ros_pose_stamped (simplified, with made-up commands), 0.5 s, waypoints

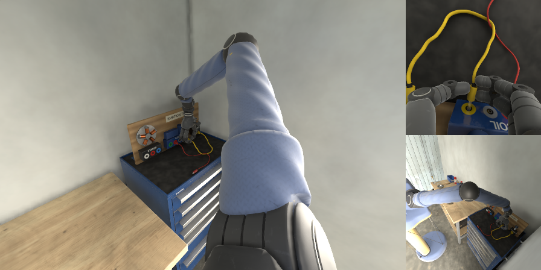R 611 -940 47, 0 -1 -100, 15 99 0, 8, tips 0 -17 158, 15 12 161, -15 14 160. Base. Head -64 27. Camera 96 -93 603, 39 -80 -46, -90 -44 0
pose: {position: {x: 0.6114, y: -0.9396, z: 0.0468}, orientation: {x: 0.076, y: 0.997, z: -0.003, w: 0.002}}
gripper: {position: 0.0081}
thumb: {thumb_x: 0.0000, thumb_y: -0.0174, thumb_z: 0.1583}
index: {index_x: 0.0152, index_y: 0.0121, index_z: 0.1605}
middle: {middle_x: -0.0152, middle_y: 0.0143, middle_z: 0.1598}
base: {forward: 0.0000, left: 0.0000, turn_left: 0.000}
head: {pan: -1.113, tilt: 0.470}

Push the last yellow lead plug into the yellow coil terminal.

pose: {position: {x: 0.6204, y: -0.9417, z: 0.0470}, orientation: {x: 0.076, y: 0.997, z: -0.003, w: 0.002}}
gripper: {position: 0.0000}
thumb: {thumb_x: 0.0000, thumb_y: -0.0025, thumb_z: 0.1497}
index: {index_x: 0.0152, index_y: -0.0004, index_z: 0.1530}
middle: {middle_x: -0.0152, middle_y: 0.0016, middle_z: 0.1535}
base: {forward: -0.0001, left: 0.0000, turn_left: -0.001}
